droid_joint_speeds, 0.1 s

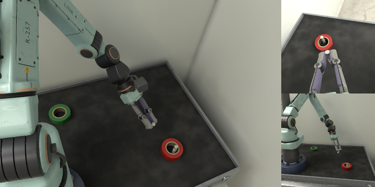R joints -78 49 -34 126 22 27 -78, 288 83 102, 37 -65 -67, -86 -51 2, 9. Camera 56 -210 660, 34 53 -77, 90 -41 12

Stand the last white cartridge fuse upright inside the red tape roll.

[0.07, 0.71, -0.04, -0.31, 0.31, -0.01, 0.12, 0.94]
